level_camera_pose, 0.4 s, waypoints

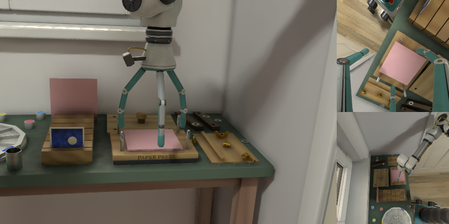R -15 307 834, 0 100 -3, -18 3 98, 160, tips 0 -86 199, 74 43 200, -75 43 199. Base. Camera 380, 2 30 95, 100 -5 0
R496577459500600497482503598160t500500500i500500500m500500500 B500500500

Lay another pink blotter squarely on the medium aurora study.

R496584459500600497481503598160m501500500
